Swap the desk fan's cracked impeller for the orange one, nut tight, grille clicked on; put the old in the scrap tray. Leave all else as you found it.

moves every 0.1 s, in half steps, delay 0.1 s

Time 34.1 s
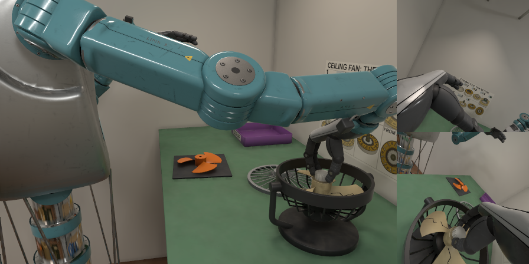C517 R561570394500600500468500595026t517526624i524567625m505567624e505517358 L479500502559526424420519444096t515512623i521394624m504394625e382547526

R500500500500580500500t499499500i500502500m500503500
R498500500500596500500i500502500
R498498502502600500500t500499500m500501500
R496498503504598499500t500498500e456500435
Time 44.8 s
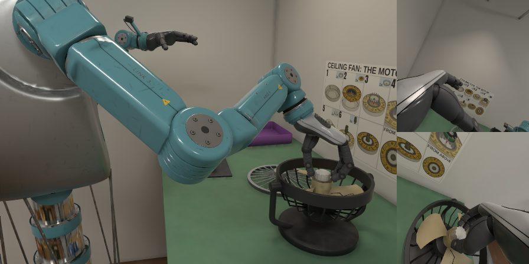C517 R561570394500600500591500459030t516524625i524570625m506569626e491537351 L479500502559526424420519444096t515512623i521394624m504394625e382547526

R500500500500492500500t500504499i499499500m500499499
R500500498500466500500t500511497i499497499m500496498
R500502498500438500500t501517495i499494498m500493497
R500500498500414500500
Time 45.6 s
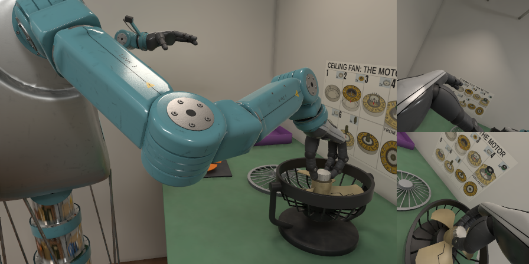C517 R561570394500600498590501544024t516528624i523566625m506567625e488528334 L479500501559526424419519444096t515512623i521394624m504394625e382547526

R502500500502406500500t500520494m499491497
R502500500500406500500
R502502500500402500500i499492498
R504502499500398502500
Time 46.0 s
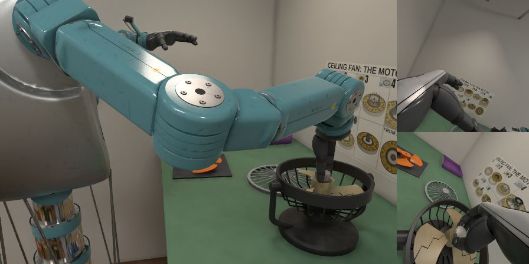C517 R561570394501600499541501591023t516528624i523566625m505567624e491522334 L479500502559526424420519444096t515512623i521394624m504394625e382547526

R504502501500394502500
R503502504502410500500t499517494i499492498m501492497
R501502504502436500500
R500500502500464500500
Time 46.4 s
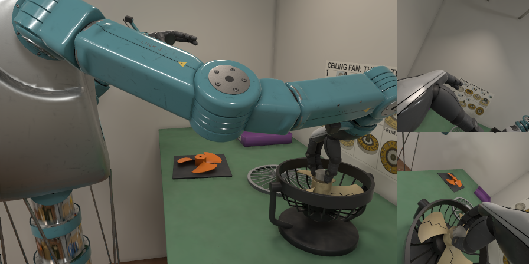C517 R561570394501600501475500597023t517528624i524566625m506567624e502520352 L479500502559526424420519444096t515512623i521394624m504394625e382547526

R500500502498484500500
hold
Rt498519494
hold
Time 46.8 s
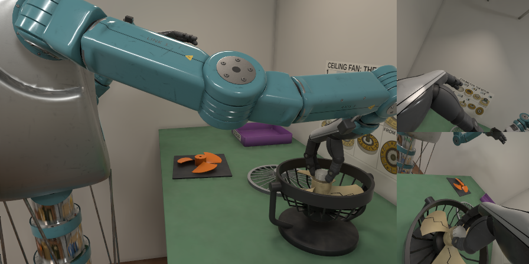C517 R561570394501600500465500594023t517528624i524566625m507567624e505517358 L479500501559526424420519444096t515512623i521394624m504394625e382547526

R501502504500502500500t499509498i499496499m500496499
R501502504500504500500t501500500i500501500m500499500
R500502502500522500500t501499500m500501500
R502502502500552500500t500499500i500502500m500502500
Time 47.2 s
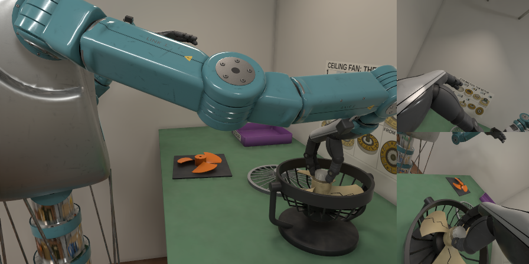C517 R561570394501600500468500595026t517526624i524567625m507567625e505518358 L479500501559526424420519444096t515512623i521394624m504394625e382547526

R500502498500578500500t500499500i500502500m500503500
R498500498500594500500i500502500
R498498500502600500500t501499500
R498498502502598500500m500501500
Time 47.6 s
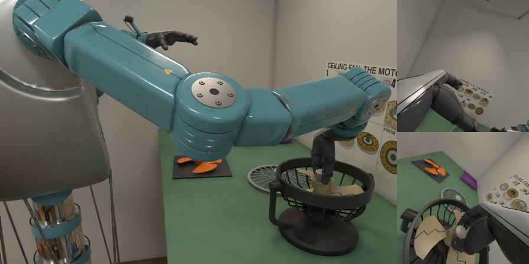C517 R561570394500600498525502597030t517525624i524569625m507570625e496523342 L479500501559526424419519444096t515512623i521394624m504394625e382547526

R498500502502596500500t499498500i500501500m500501500e463516462
R498500502502598500500e468536489
R500500500502602500500i500501500m500501500
R502498500502604500500t499499500
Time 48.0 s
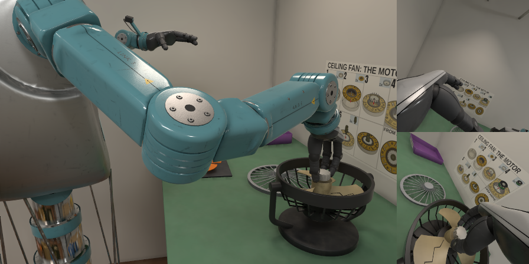C517 R561570394500600499582501557033t516523624i524570625m507571625e488526333 L479500502559526424419519444096t515512623i521394624m504394625e382547526

R502500500500606500500i500501500
R502500500500608500500
R500500502498598500500
R500500502498572500500e519518562
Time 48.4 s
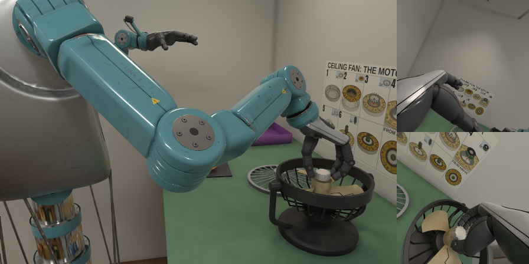C517 R561570394500600501599500485034t516522624i524571625m507571625e488535342 L479500502559526424420519444096t515512623i521394624m504394625e382547526

R498500500498544500500
hold
hold
hold
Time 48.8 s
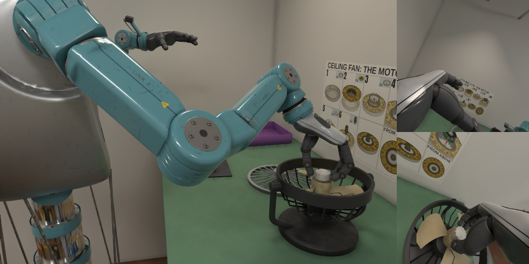C517 R561570394500600500591500459034t516522624i524571625m507571625e490538351 L479500501559526424419519444096t515512623i521394624m504394625e382547526

Rt499501500m500499500
Rt499504500i500497500m500496500
R500500500500498500500
R500500500500492500500t500504500i500496500m500496500
R502500500500466500500t500499500i500497500
R502502500500438500500t501505499i499499500
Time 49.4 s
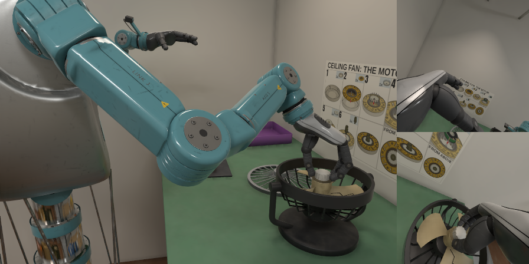C517 R561570394500600500592500461028t515525624i524568625m507568625e490537350 L479500502559526424420519444096t515512623i521394624m504394625e382547526

R500500500500414500500t501517496i499495499m499494498
R498500500500402500500t502528491i498490497m499489496
R500500500500396500500t502531488i498487496m499486494
R502500500502394502500i498486496m500485494
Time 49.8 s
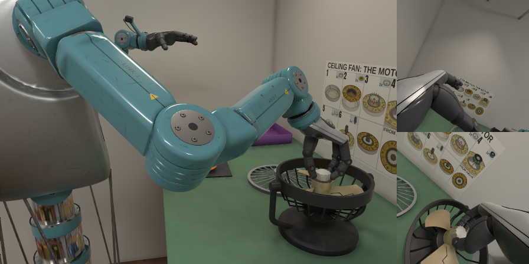C517 R561570394500600499599500516024t516528624i523566625m506567625e487532338 L479500501559526424419519444096t515512623i521394624m504394625e382547526

R502498500502398502500t501526491i499487497m500486495e515456479
R502498500502402500500t500522493i499489497m500488496
R502500502502402500500t500519494i499491498m500490497
R502500502500400500500t499515495i499494498m500493497
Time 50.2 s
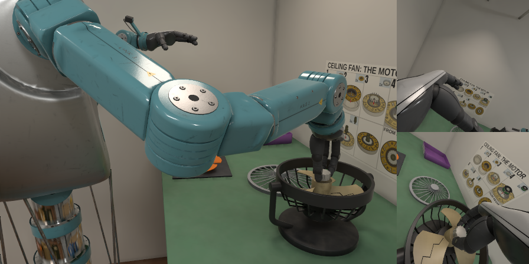C517 R561570394500600499562501579023t516528624i524566625m506566625e490523333 L479500501559526424420519444096t515512623i521394624m504394625e382547526

R502500502500398500500t498510497i499496499m501495498
R502500502500396500500t498508498i499497499m501496499
R500500502500412502500t498510498i499496499m500495499
R500498502500438502500t498514496i499494498m500493497
